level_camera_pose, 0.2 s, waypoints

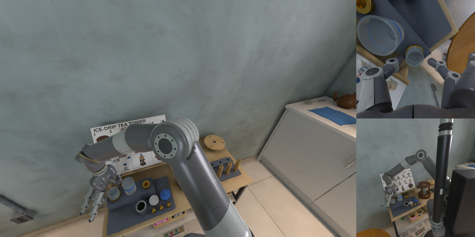R -348 689 315, -1 100 -2, -44 -3 -90, 63, tips 0 -44 176, 30 125 157, 0 42 178, -30 125 157. Base. Camera 810, 0 58 81, 100 0 0
R413672329499600498456497410063t500500500i500500500m500500500r500500500 B500500500

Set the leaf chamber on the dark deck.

R413676329499600498456497410063
